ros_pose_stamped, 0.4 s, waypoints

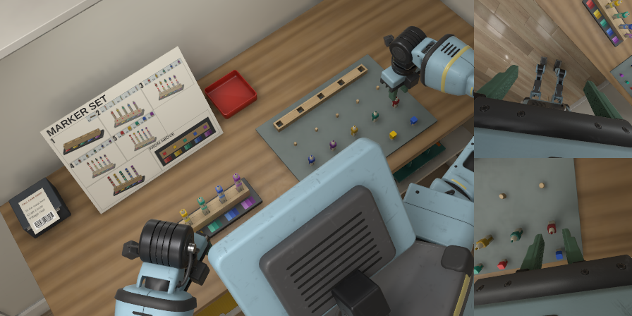R 249 -707 78, 1 0 -100, -49 -87 0, 32. L 423 54 423, 0 0 -100, 0 -100 0, 110. Base. Camera 92 228 1481, 30 -36 -88, -89 -43 -13
right_pose: {position: {x: 0.2487, y: -0.7065, z: 0.0776}, orientation: {x: -0.967, y: 0.256, z: -0.003, w: 0.001}}
right_gripper: {position: 0.0316}
left_pose: {position: {x: 0.4227, y: 0.0541, z: 0.4228}, orientation: {x: 1.000, y: 0.000, z: 0.001, w: 0.000}}
left_gripper: {position: 0.1100}
base: {forward: 0.0000, left: 0.0000, turn_left: 0.000}

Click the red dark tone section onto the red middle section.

right_pose: {position: {x: 0.2507, y: -0.7060, z: 0.0244}, orientation: {x: -0.967, y: 0.256, z: -0.004, w: -0.001}}
left_pose: {position: {x: 0.4227, y: 0.0541, z: 0.4231}, orientation: {x: 1.000, y: 0.000, z: 0.001, w: 0.000}}
